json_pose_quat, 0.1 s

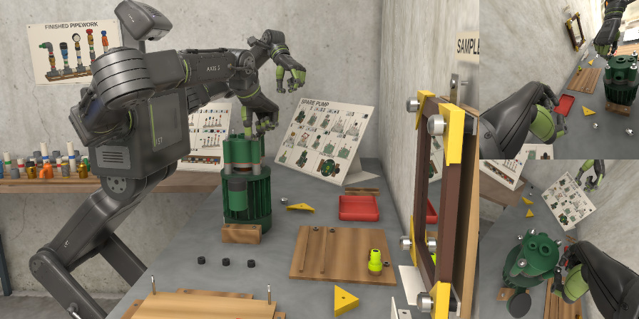R 374 -27 258, 0 0 -100, 17 98 0, 7, tips 17 31 106, 18 63 108, 7 44 74, -10 40 66, -21 39 60. L 371 297 338, 0 -26 -97, -82 55 -15, 8, tips 18 -30 106, 18 -64 108, 6 -44 74, -10 -40 66, -22 -39 60. Base. Camera 724 -1033 487, -36 90 -25, 93 36 -5
{"right": {"position": [0.374, -0.027, 0.258], "rotation": [0.002, -0.088, -0.996, 0.002], "gripper": 0.007, "thumb": [0.017, 0.031, 0.106], "index": [0.018, 0.063, 0.108], "middle": [0.007, 0.044, 0.074], "ring": [-0.010, 0.040, 0.066], "little": [-0.021, 0.039, 0.060]}, "left": {"position": [0.371, 0.297, 0.338], "rotation": [0.059, 0.458, -0.879, 0.115], "gripper": 0.008, "thumb": [0.018, -0.030, 0.106], "index": [0.018, -0.064, 0.108], "middle": [0.006, -0.044, 0.074], "ring": [-0.010, -0.040, 0.066], "little": [-0.022, -0.039, 0.060]}, "base": [0.000, 0.000, 0.000]}

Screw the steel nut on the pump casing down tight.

{"right": {"position": [0.373, -0.026, 0.258], "rotation": [0.002, 0.103, -0.995, 0.003], "gripper": 0.008, "thumb": [0.018, 0.031, 0.106], "middle": [0.007, 0.044, 0.073], "ring": [-0.010, 0.040, 0.065]}, "left": {"gripper": 0.009, "thumb": [0.018, -0.030, 0.107], "little": [-0.021, -0.039, 0.060]}}
